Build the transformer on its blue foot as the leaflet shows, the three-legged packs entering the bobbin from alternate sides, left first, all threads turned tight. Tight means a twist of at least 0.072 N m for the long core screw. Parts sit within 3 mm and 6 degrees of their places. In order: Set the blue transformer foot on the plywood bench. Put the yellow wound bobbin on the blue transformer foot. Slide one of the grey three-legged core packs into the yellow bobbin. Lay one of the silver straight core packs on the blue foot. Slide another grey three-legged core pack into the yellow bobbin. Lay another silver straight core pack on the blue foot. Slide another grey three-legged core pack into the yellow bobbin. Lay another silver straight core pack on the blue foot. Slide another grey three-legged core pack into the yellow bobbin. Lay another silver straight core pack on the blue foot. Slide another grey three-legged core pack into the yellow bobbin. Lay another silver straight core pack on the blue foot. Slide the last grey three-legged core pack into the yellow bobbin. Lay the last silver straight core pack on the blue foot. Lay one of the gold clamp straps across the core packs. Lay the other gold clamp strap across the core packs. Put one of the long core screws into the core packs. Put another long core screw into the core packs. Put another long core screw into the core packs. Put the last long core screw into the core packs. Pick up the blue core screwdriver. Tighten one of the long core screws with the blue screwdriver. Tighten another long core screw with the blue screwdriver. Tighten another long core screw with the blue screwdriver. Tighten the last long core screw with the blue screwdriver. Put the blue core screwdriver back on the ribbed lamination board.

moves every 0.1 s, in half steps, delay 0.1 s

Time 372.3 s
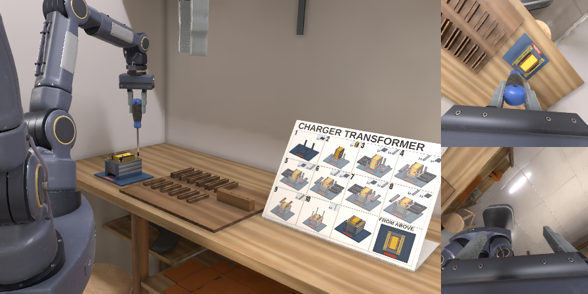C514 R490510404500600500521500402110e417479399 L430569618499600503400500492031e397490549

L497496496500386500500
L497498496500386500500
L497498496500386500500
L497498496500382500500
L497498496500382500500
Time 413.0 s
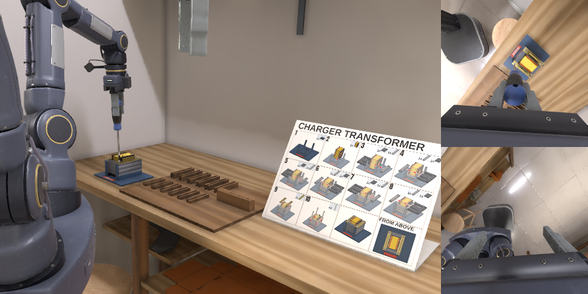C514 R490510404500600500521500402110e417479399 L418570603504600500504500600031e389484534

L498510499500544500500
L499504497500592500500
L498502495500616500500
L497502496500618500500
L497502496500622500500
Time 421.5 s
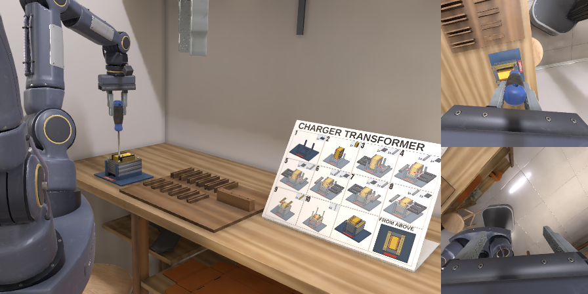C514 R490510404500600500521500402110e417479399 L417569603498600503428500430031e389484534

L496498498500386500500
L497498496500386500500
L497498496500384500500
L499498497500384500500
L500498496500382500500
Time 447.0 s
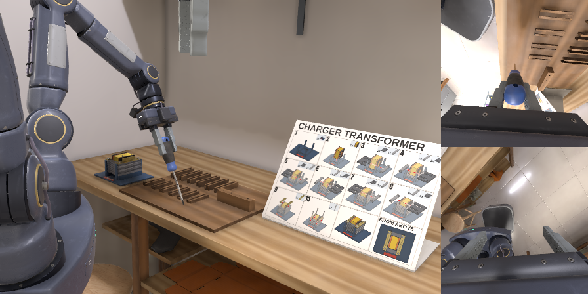C514 R490510404500600500521500402110e417479399 L465586550534588468568500573031e394485537

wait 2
L498510499500500500506
L497522501502500501500
L486526509504500505500
L476524519508500506500
L463532530513500514500
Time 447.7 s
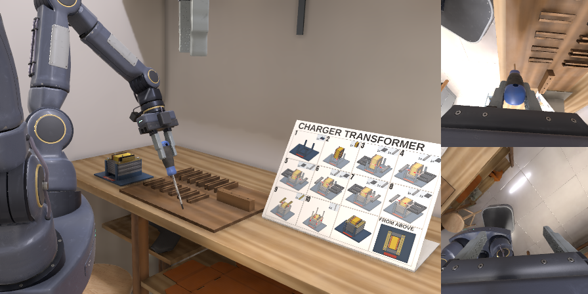C514 R490510404500600500521500402110e417479399 L464590551533589469568500573032e396485538

L457544538519500519500
L456554540524500524500
L457560538523500526500
L461570536523500526500
L462574532524500524500
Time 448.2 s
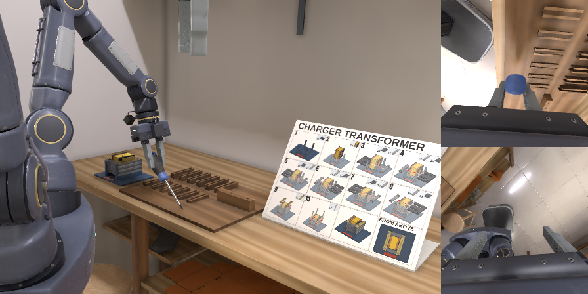C514 R490510404500600500521500402110e417479399 L454603561517597484568500573031e403487542

L468576526521500520500
L475574521517500518500
L484566514511500513500
L489552508509500509500
L492528502
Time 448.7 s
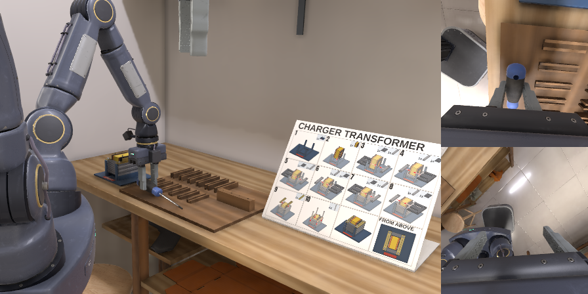C514 R490510404500600500521500402110e417479399 L448622567502600498568500573032e420493548

L496510500
hold
hold
L497508501500500500512
hold
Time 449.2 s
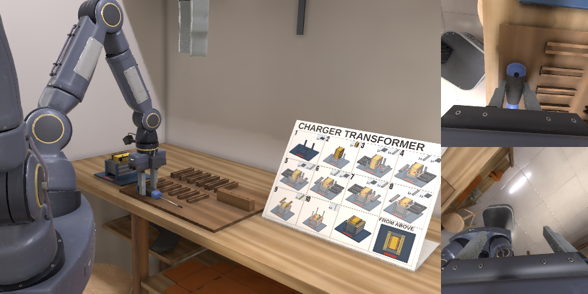C514 R490510403500600500521500402110e417479399 L447623567501600500568500573031e420494547

hold
hold
L498492499
L496470498
L498444499
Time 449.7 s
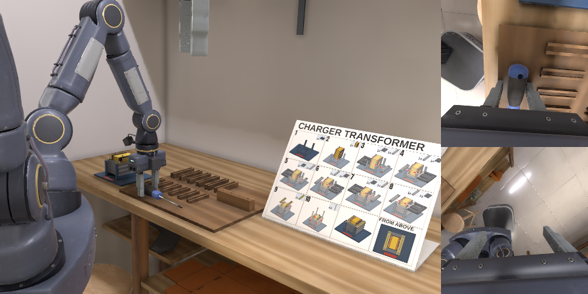C514 R490510404500600500521500402110e417479399 L447622567501600500568500574043e420493547

L499420497
L499406497
L498402499
L498408499
L498424499
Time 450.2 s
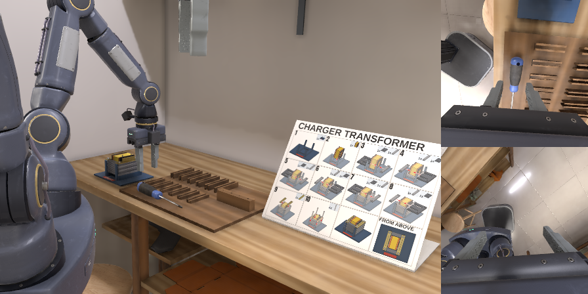C514 R490510403500600500521500402110e417479399 L447599567501600500568499574043e399485538

L498446499
L500470500
L500488500
hold
hold
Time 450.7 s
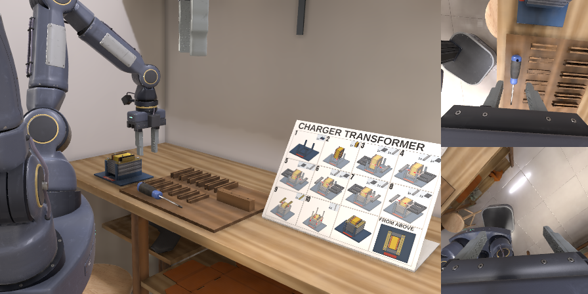C514 R490510404500600500521500402110e417479399 L447592567501600500568500574043e394484536

hold
hold
L498500499
hold
L498500499
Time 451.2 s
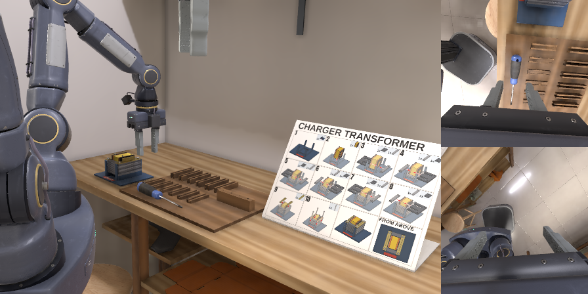C514 R490510404500600500521500402110e417479399 L447592567501600500568500574043e394484536

hold
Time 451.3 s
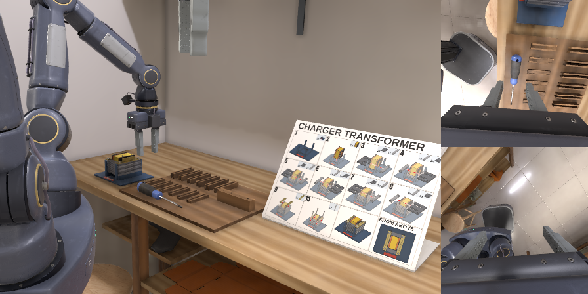C514 R490510404500600500521500402110e417479399 L447592567501600500568500574043e394484536

hold
hold
hold
hold
hold
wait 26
done
